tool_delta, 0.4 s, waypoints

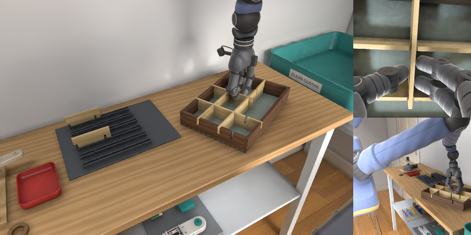R 196 515 803, 2 100 4, 61 -5 79, 7, tips 0 -15 176, 15 14 178, -15 14 177. Base. Camera 1425, -2 61 79, 100 4 0

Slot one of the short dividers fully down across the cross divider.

R507489457500500504505t500497501i500504500m500502500
